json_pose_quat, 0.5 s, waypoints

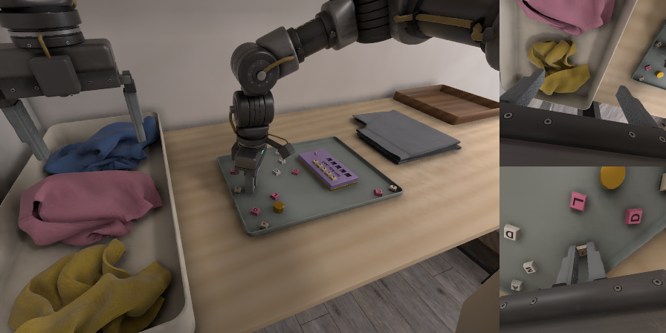R 517 -317 19, 0 0 -100, -47 88 0, 14. L 550 -35 252, 0 0 -100, -36 -93 0, 110. Camera 192 21 423, 56 -58 -59, -71 -70 1
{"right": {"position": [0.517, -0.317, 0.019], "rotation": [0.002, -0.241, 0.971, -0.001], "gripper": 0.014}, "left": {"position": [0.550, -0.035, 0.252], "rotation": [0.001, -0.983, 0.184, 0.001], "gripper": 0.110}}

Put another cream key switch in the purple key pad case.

{"right": {"position": [0.487, -0.356, 0.066], "rotation": [0.001, -0.136, 0.991, 0.003], "gripper": 0.000}}
